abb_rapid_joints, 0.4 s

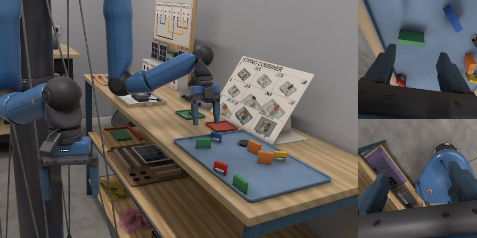R joints 11 -13 127 0 -107 -138, 359 -269 54, 11 -2 -99, -79 -61 -8, 94. L joints 18 -4 125 13 -110 -57, 419 275 98, 24 -14 -96, 69 72 6, 65. Torso joints 762. Base. Camera 888 -737 472, -47 82 -32, 85 52 8
T_ROB_R: MoveAbsJ [10.7,-13.4,126.7,0.0,-106.7,-138.0], vmax, fine, tool0;
T_ROB_R: g_MoveTo 94.0;
T_ROB_L: MoveAbsJ [17.8,-4.4,125.4,12.8,-109.6,-56.5], vmax, fine, tool0;
T_ROB_L: g_MoveTo 65.0;
Set_torso [761.6];
Set_base [0.0,0.0,0.0];

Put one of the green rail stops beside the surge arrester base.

T_ROB_L: MoveAbsJ [13.9,-3.4,119.0,13.1,-107.0,-53.5], vmax, fine, tool0;
